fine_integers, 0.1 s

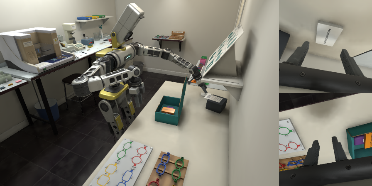R 326 -286 181, 14 0 -99, 0 100 0, 30. L 678 310 55, 59 7 -81, -12 99 0, 74. Base. Camera 693 -1082 736, -36 80 -48, 91 41 -2
32649,-28630,18092,-66,30046,21,3044,67802,31020,5458,-1516,25054,506,7419,0,0,0

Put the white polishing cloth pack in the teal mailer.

32647,-28626,18089,-66,30049,22,3044,68303,30990,3958,-1527,25061,504,7019,-5,-8,-3
